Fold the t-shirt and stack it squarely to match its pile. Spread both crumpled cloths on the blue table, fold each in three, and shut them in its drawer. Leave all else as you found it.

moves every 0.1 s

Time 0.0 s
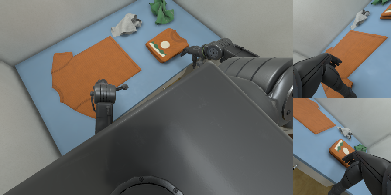C570 R557649358500600500443500582081t513490603i518589604m503590605r489590602l476588586e607583278 L453647311500600500557500418081t513510603i518411604m503410605r489410602l476412586e461622219 E466570

R500499499 L500499499
E510490
E533466
E561437
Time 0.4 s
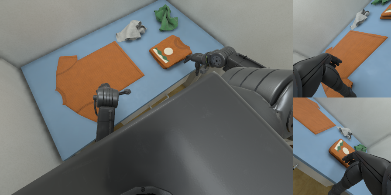C566 R564650352500600500448500586081t513490603i518589604m503590605r489590602l476588586e609584270 L458648313500600500552500414081t513510603i518411604m503410605r489410602l476412586e460623220 E469566

L499500499 E577420
E572426
hold
hold
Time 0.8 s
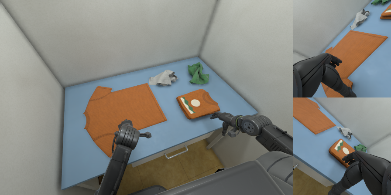C550 R594655326500600500473500596081t513490603i518589604m503590605r489590602l476588586e615589235 L481653317500600500527500404081t513510603i518411604m503410605r489410602l476412586e458628227 E485550

hold
hold
hold
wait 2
B501499500
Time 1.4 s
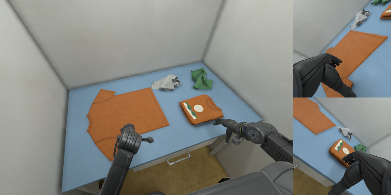C549 R596655325500600500475500597081t513490603i518589604m503590605r489590602l476588586e615590233 L482653317500600500525500403081t513510603i518411604m503410605r489410602l476412586e458628228 E486549

B505494501
B513486503
B522476506
R501502503 B530467508
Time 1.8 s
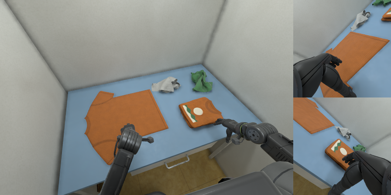C549 R596655326500600500475500597081t513490603i518589604m503590605r489590602l476588586e615590232 L483653318500600500525500403081t513510603i518411604m503410605r489410602l476412586e458629228 E486549

B537460510
B542455511
B545451511
B547450512
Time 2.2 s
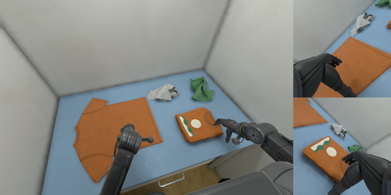C549 R596655325500600500475500597081t513490603i518589604m503590605r489590602l476588586e615590233 L482653317500600500525500403081t513510603i518411604m503410605r489410602l476412586e458628228 E486549

B547450512
B544452511
B540456510
B535462509
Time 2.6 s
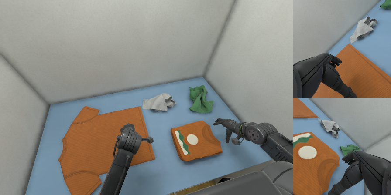C549 R595655324500600500475500597081t513490603i518589604m503590605r489590602l476588586e613590229 L482653317500600500525500403081t513510603i518411604m503410605r489410602l476412586e455628224 E486549

B529469508
B521477505
B512487503
hold
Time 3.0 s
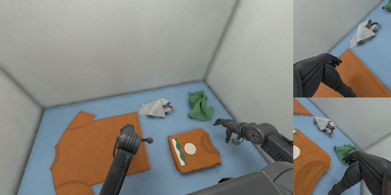C549 R595655324500600500475500597081t513490603i518589604m503590605r489590602l476588586e614590230 L482653316500600500525500403081t513510603i518411604m503410605r489410602l476412586e456628225 E486549

hold
hold
hold
hold
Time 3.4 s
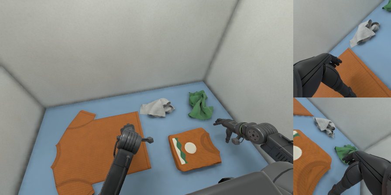C549 R596655325500600500475500597081t513490603i518589604m503590605r489590602l476588586e616590233 L482653318500600500525500403081t513510603i518411604m503410605r489410602l476412586e458629228 E486549

hold
hold
hold
hold
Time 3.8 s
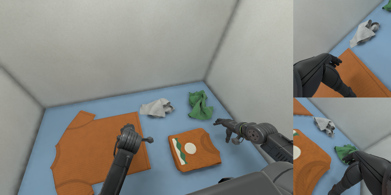C549 R595655325500600500475500597081t513490603i518589604m503590605r489590602l476588586e615590233 L482653317500600500525500403081t513510603i518411604m503410605r489410602l476412586e458628228 E486549

hold
hold
E501500
E514505
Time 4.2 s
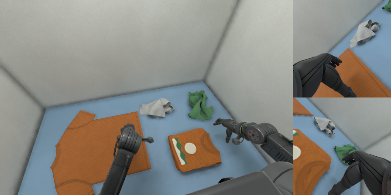C549 R596655324500600500475500597081t513490603i518589604m503590605r489590602l476588586e615590232 L482653317500600500525500403081t513510603i518411604m503410605r489410602l476412586e458628228 E486549

E540516
E566528
E578534
E566529
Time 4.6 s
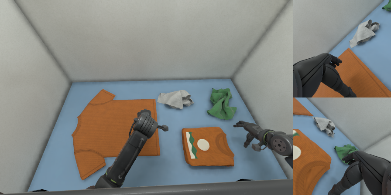C555 R616653300500600500500500600081t513490603i518589604m503590605r489590602l476588586e613588206 L504651320500600500500500400081t513510603i518411604m503410605r489410602l476412586e459626240 E500555

hold
hold
hold
hold
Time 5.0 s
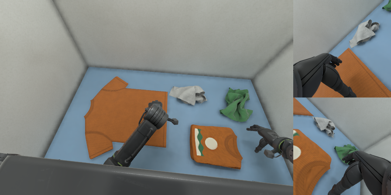C557 R622652289500600500509500600081t513490603i518589604m503590605r489590602l476588586e609587195 L513650320500600500490500400081t513510603i518411604m503410605r489410602l476412586e460626244 E506557

hold
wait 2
R493499500t500505501i500495501m500494500r500495500l500496502 L494500497t500495501i500505501m500506500r500506500l500504502
R487499500t500511501i500489501m500489500r500489500l500492504 L488500494t500489501i500511501m500511500r500511500l500508504
R479499501t500511501i500488501m500488500r500488500l500492504 L481500491t500489501i500512501m500512500r500512500l500508504
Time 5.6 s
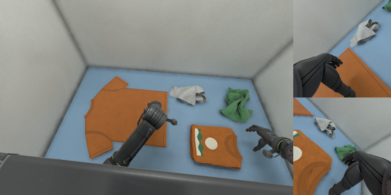C558 R620652288500600500510500600072t513497605i518581606m503582605r490582602l476583589e609587195 L512650319500600500490500400072t513503605i518419606m503418605r490418602l476417588e459626244 E506557

R472499501t500512500i500488500m500488500r500488500l500494503 L475500488t500488500i500512500m500512500r500512500l500506503
R464499501t500511500i500489500m500488500r500488500l501493503 L468500485t500489500i500511500m500512500r500512500l501507503
R458499502t500504500i500499500m500499500r500494500l501493502 L463500482t500496500i500501500m500501500r500506500l501507502
R452500502t501516499i500493500m500496500r500495500l500492501 L458501479t500484499i500507500m500504500r500505500l500508501
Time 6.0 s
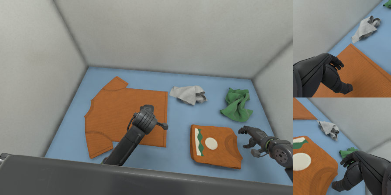C557 R609652289500600500510500600052t513507605i518572606m503572605r490571602l477574592e605592193 L502650315500600500490500400052t513493605i518428606m503428605r490430602l477426592e452626238 E506557

R447500503t500504500i500497500m500497500l500498500 L454501477t500496500i500503500m500503500l500502500
R443501503t500510499i500494499l500497500 L451502476t500490499i500506499l500503500
R440501503t499497500i500499500m500498500r500499500l500499500 L449503476t500503500i500501500m500502500
R440502503t500497500m500499500 L449504476m500501500l500502500
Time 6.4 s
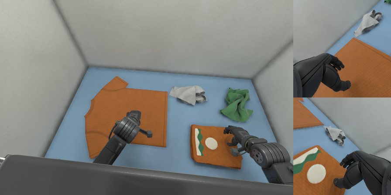C557 R592653290500600500510500600040t513515604i518567605m503569605r490569602l477570592e597600193 L487651307500600500490500400041t513485604i518433605m503431605r490432602l477430592e439625229 E506557

R441502503i500501500m500499500 L450504476i500499500e457484466
R443502503 L452505476
R444502503 L454505477
R446503503 L456507478t500501500
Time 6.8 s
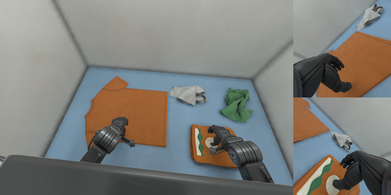C557 R574654291500600500510500600043t513512604i518567605m503568605r490569602l477570592e586609194 L472653300500600500490500400044t513488604i518433605m503432605r490432602l477430592e425619218 E506557

R447504502 L457507479
R449505503 L459508480
R450505502 L461508481
R452506502 L463509481500500500500
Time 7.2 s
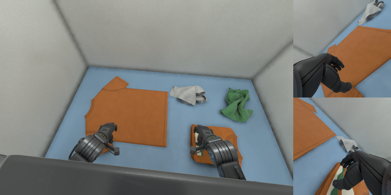C557 R558656292500600500510500600043t513512604i518567605m503568605r490568602l477570592e574615196 L459656293500600500490500400044t513489604i518433605m503432605r490432602l477430592e413610210 E506557

R454507502500500500500 L465510482
R456507502e477509507 L467510483
R457508502e484508509 L468511484
R458508502e494507512 L470512485
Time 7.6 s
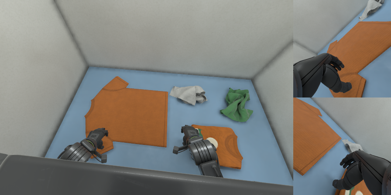C557 R543658293501600500510500599043t513512604i518567605m503568605r490568602l477570592e565618198 L448659288501600500490500401044t513489604i518433605m503432605r490432602l477430592e405601204 E506557

R460510501e499507515 L472513485
R463514501e501506515 L474514486
R466519500e497506513 L477517488
R471525501e499506514 L480521489
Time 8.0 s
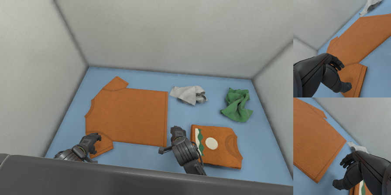C557 R531663293501600500510500599043t513512604i518567605m503568605r490568602l477570592e564620202 L440664284501600500490500401044t513489604i518433605m503432605r490432602l477430592e400594201 E506557

R475529500e499505513 L484525491
R480529501e499504511 L488526493
R484527500e500503510 L491525495
R488522500e501503510 L493521496
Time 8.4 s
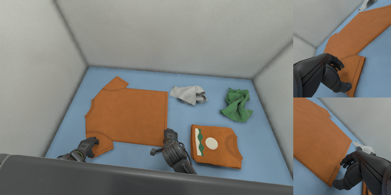C557 R524672293501600500510500599043t513512604i518567605m503568605r490568602l477570592e563622206 L436672281500600500490500400044t513489604i518433605m503432605r490432602l477430592e401593200 E506557

R491517499e504503509 L495516497
R495510500e504502507 L497510498
hold
hold
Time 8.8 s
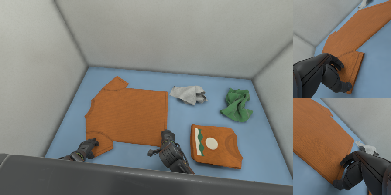C557 R522675293501600500510500600043t513512604i518567605m503568605r490568602l477570592e564622208 L434675281500600500490500400044t513489604i518433605m503432605r490432602l477430592e402594200 E506557

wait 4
R501500500 L502499500
hold
hold
R501500500
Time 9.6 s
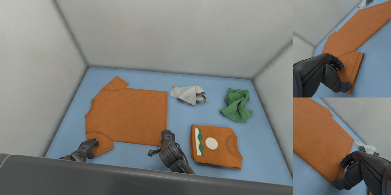C557 R523675293500600500510500600043t513512604i518567605m503568605r490568602l477570592e564622209 L435675281500600500490500400044t513489604i518433605m503432605r490432602l477430592e402594200 E506557

hold
L500500500
hold
R501502501 L500502501
R501506503 L500506503
R502509504 L499509505
R502511505 L499511506
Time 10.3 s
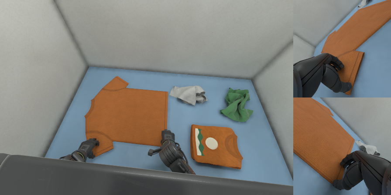C557 R523677294500600500510500600043t513512604i518567605m503568605r490568602l477570592e564623209 L434677282500600500490500400044t513489604i518433605m503432605r490432602l477430592e402595201 E506557

R502509504 L498510505
L499508503
R501503501 L500506501
R501503500500501500500i500501500 L500505500i500499500
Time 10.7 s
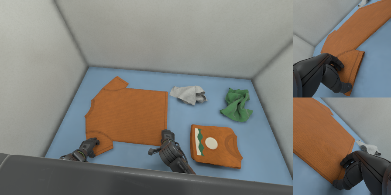C557 R523679295500600501510499600043t513512604i518567605m504567605r490568602l477570592e563623211 L434679283500600500490500401044t513490604i518433605m504433605r490432602l477430592e402597203 E506557

L500503501
Rm500502500
Lt500499501
Rt500499500m500502501 L500502500i500498501
Ri500502501 Lt500498501m500498501
Lt500498500
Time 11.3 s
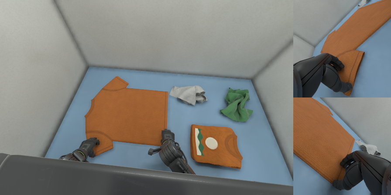C557 R523679295500600501511499599043t513511604i518567605m504567605r490568602l477570592e563623210 L434679283500600500490500401044t513489605i517432606m504433605r490432602l477430592e402597203 E506557

L499503500500501500500
Rm499502501
L500503501
Ri500502500 Lm499499500
Li500499499
hold
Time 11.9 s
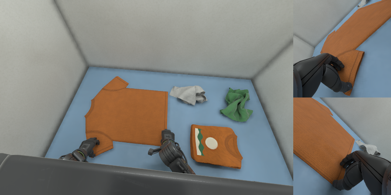C557 R523679295500600501511499599044t513511604i518567606m503568605r490568602l477570592e563623210 L434679283500600500489500401045t513489605i517432606m503432605r490432602l477430592e402597203 E506557

Rm500502501
Rt500503500i500498499m500498500r500497500l500498500 Lt499497499i500502500m500502500r500503500l500502500
Rt500505500i500495500m500495500r500495500l500496500 Lt499495499i500505500m500505500r500505500l500505500
Rr500495500l500496500 Lt500495500r500505500
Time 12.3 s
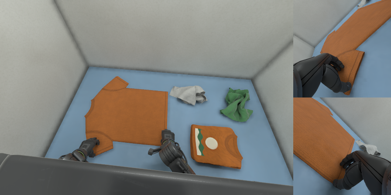C557 R523679295500600501511499599039t513514604i518565605m503565605r490565602l477567592e563623210 L434679283500600500489500401040t512487604i517435605m503435605r490435602l477433592e402597203 E506557

R500502500t500505500i500495500m500495500r500495500l500496500 L500502500t500495500i500505500m500505500r500505500l500505500
Rt500504500i500495500m500495500r500495500l500496500 Li500504500m500504500r500505500l500505500
Rt500504500i500494500m500495500r500495500l500496500 Lt500496500i500504500m500504500r500505500l500505500
Rt500504500i500495500m500496500r500495500l500496500 Lt500496500i500504500m500504500r500505500l500505500
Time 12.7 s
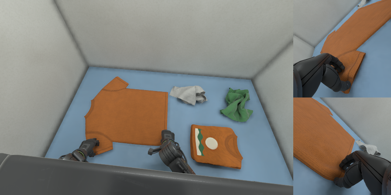C557 R523679295500600501511499599029t513518604i517560605m503560605r490559602l477562592e563623210 L434679283500600500489500401033t512485604i517439605m503439605r490441602l477439592e402597203 E506557

R501503499t500504500i500495500m500496500r500495500l500495500 Lt500496500i500504500m500504500r500505500l500505500
Rt500504500i500494500m500496500r500495500l500495500 Lt500495500i500504500m500504500r500505500l500505500
Rt500504500m500496500r500495500l500495500 L500503500i500504500m500504500r500505500l500505500
Rt500504500i500494500m500496500r500494500l500495500 Lt500495500i500504500m500504500r500505500l500505500
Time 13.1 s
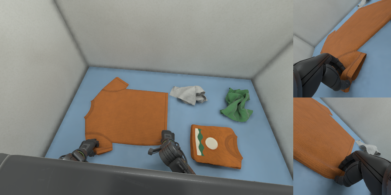C557 R523679295500600501511499599020t513522605i517555606m503555605r490553602l477557592e563623210 L434679283500600500489500401026t512482604i517444605m503444605r490447602l477445592e401597203 E506557

Rt500504500i500494500m500496501r500494500l500494500 L500502500t500495500i500504500m500504500r500505500l500505500
Rt500504500i500494500m500496501r500494500l500494500 Li500504500m500504500r500505500l500505500
Rt500505500i500494500m500496500r500494500l500494500 Lt501494500i500504500m500504500r500505500l500506500
Rt500505500i500494500m500495500r500494500l500494500 Lt501494500i500504500m500504500r500506500l500506500
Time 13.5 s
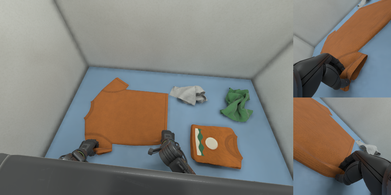C557 R523679295500600501511499599010t513527605i517548606m503550605r490546603l476549592e563623210 L434679283500600500489500401018t512478605i517448605m503448605r490453602l476452592e401597203 E506557

R501502499t500505500i500494500m500495500r500494500l501494500 L500503500t501494500i500504500m500504500r500506500l500506500
Rt499505500i500493499m500495500r500494500l501494500 Lt500494500i500504500m500504500r500506500l501506500
R501503499t499506500i500493498m500495500r500495499l501494500 Lt500494500i500504500m500504500r500506500l501506500
Rt499507499i500493498m500495500l500495500 L500502500t500494500i500504500m500504500
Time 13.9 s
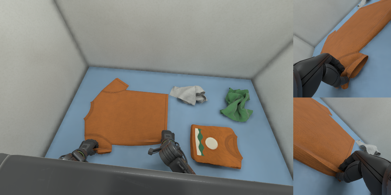C557 R523679295500600501511499599003t513529606i518543606m503545606r489539602l477542592e563623210 L434679283500600500489500401008t512473605i517453605m503453605r489460603l477459592e401597203 E506557

Rt499504499m500494500 Lt500494500i500505500m500505500
Rt499505499i500498500m500498500r500499500 Lt500493500i500505500m500505500r500502499
Rt501519494i499492497m501496498 Lt500493499i500505499m500505500
Rt503532487i498486494m501493496 Lt500496499i500506498m500505500
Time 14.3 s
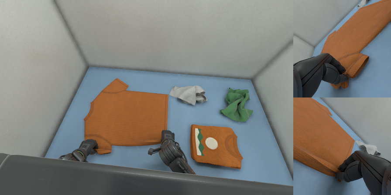C557 R523678295500600501511499599002t513529606i518542605m503544606r489538602l477540592e563623210 L434678283500600500489500401001t512470606i517456606m503456606r489462602l477461592e401596203 E506557

Rt504539479i497481490m501490494 Lt500497499i500506498m500506500
R500502500t504538479 Lt502483494i499507497m501503498
Rt504538479i497480490 Lt503470487i498513494m501506496
Lt505461479i498518491m501508494
